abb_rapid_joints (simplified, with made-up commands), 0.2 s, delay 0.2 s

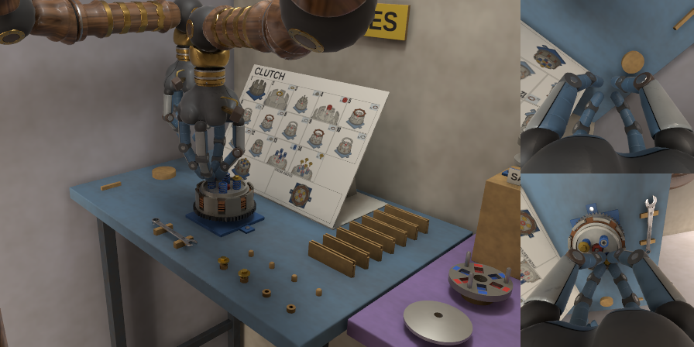R joints -34 59 -68 48 53 -85 -47, 502 404 927, -1 -1 -100, -58 81 0, 14, tips 0 -17 179, 15 -2 178, -1 17 180, -16 -1 179. L joints 78 55 -82 79 53 -90 -5, 614 642 934, 0 0 -100, -100 6 0, 26, tips 0 23 179, 23 0 179, 0 -23 179, -23 0 179. Torso joints 516. Base. Camera -71 -396 1307, 62 70 -36, 75 -66 1
T_ROB_R: MoveAbsJ [-33.9,59.2,-68.0,48.5,53.4,-84.6,-47.3], v10, fine, tool0;
T_ROB_R: g_MoveTo 14.5;
T_ROB_R: Set_thumb [0.0,-16.8,179.1];
T_ROB_R: Set_index [15.4,-2.2,178.3];
T_ROB_R: Set_middle [-0.6,17.3,179.7];
T_ROB_R: Set_ring [-16.3,-0.6,178.7];
T_ROB_L: MoveAbsJ [77.8,54.8,-81.6,79.2,53.5,-90.3,-4.7], v10, fine, tool0;
T_ROB_L: g_MoveTo 26.1;
T_ROB_L: Set_thumb [0.0,22.8,179.1];
T_ROB_L: Set_index [23.4,0.2,178.8];
T_ROB_L: Set_middle [0.0,-22.9,178.8];
T_ROB_L: Set_ring [-23.2,0.3,178.7];
Set_torso [516.1];
Set_base [0.0,0.0,0.0];

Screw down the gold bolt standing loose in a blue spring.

T_ROB_R: MoveAbsJ [-34.5,56.9,-63.4,49.0,48.8,-85.5,-1.7], v100, fine, tool0;
T_ROB_R: g_MoveTo 12.9;
T_ROB_R: Set_thumb [0.0,-15.2,178.1];
T_ROB_R: Set_index [18.3,2.9,180.2];
T_ROB_R: Set_middle [0.2,16.4,178.8];
T_ROB_R: Set_ring [-16.0,0.0,178.7];
T_ROB_L: MoveAbsJ [77.9,54.8,-81.5,79.2,53.5,-90.4,-4.7], v10, fine, tool0;
T_ROB_L: g_MoveTo 26.6;
T_ROB_L: Set_thumb [0.0,22.5,178.7];
T_ROB_L: Set_index [23.5,0.2,178.6];
T_ROB_L: Set_middle [0.0,-23.3,178.9];
T_ROB_L: Set_ring [-22.8,0.3,178.7];
